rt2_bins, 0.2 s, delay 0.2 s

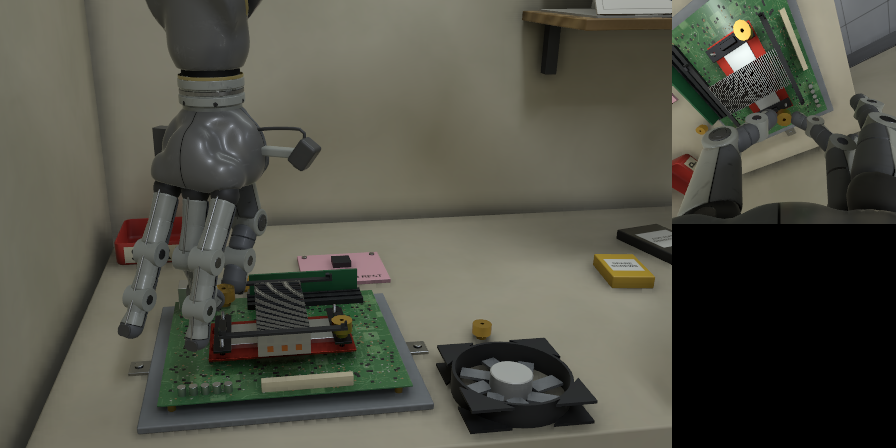R 634 230 110, -1 1 -100, -17 99 1, 16, tips 0 -21 176, 30 95 176, 0 19 178, -30 105 172. Base. Camera 202 707 398, 50 -80 -34, -85 -53 0

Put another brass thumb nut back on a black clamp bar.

0 128 129 120 128 128 128 252 128 128 128 128 128 128 128 128 128 128 128 128 128 128 128
